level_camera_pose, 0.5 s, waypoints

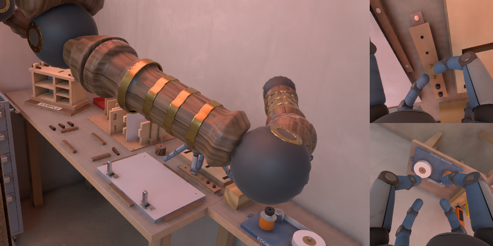R 344 530 842, 30 95 9, -33 1 94, 65, tips 0 -43 179, 43 0 179, 0 43 179, -43 0 179. L 132 784 1257, 0 100 0, 32 0 95, 19, tips 0 19 162, 146 0 158, 0 -19 162, -146 0 157. Base. Camera 822, 4 41 91, 99 -10 0
R586633461530595509467501594065t500500500i500500500m500500500r500500500 L533696564500600500532500595019t500500500i500500500m500500500r500500500 B500500500

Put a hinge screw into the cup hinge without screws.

R586632461530595509467501594066 L533701565500600500532500595019i499500500
